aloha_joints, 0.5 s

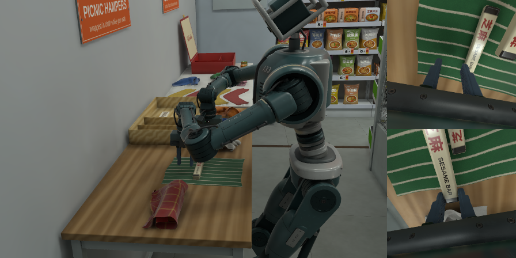R joints 68 45 -86 123 71 -89 -12, 347 -143 67, 0 1 -100, 100 -1 0, 25. L joints 64 20 -79 99 63 -95 -14, 422 27 59, 6 0 -100, -100 1 -6, 36. Torso joints 417. Base. Camera 175 1444 706, 14 -93 -34, -99 -13 -4
[1.122, 0.342, -1.379, 1.735, 1.099, -1.650, -0.253, 0.33, 1.184, 0.784, -1.494, 2.152, 1.241, -1.549, -0.203, 0.23, 0.417, 0.000, 0.000, 0.000]

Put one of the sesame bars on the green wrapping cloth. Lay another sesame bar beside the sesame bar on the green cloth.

[1.153, 0.381, -1.337, 1.577, 1.178, -1.637, -0.444, 0.33, 1.144, 0.641, -1.526, 2.088, 1.174, -1.545, -0.120, 0.21, 0.417, 0.000, 0.000, 0.000]
